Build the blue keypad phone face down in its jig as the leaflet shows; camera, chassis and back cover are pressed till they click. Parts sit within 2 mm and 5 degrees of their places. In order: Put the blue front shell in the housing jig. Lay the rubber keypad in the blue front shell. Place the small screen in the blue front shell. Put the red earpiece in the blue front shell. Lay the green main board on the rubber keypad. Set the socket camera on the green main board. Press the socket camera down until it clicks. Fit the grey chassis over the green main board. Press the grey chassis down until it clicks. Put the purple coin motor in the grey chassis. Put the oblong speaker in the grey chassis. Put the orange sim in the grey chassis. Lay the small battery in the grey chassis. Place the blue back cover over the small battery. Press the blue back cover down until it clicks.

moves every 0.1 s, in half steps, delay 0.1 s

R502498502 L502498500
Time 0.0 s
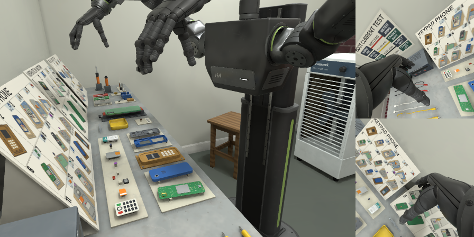C519 R429506444500600500419500441081t513490603i518589604m503590605r489590602l476588586e475460528 L495511344500600500581500558080t513510603i518411604m503410605r489410602l476412586e589472345

R501498504
R495498515
R488498534502502502500e509504520
R479498563e516508535 L502500502
R472500590504504503500e525514553
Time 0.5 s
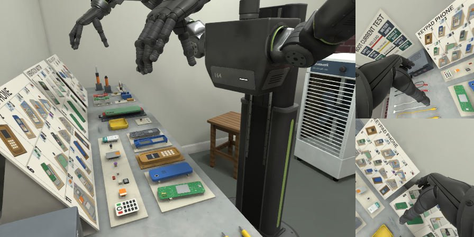C519 R428506445500600500419500442081t513490603i518589604m503590605r489590602l476588586e475460530 L495511344500600500581500559080t513510603i518411604m503410605r489410602l476412586e589472345

R469504614504504501500e528526568
R470516633504502499500e533540579
R475530642503498494500e533556587
R483550641502490490500e533572589
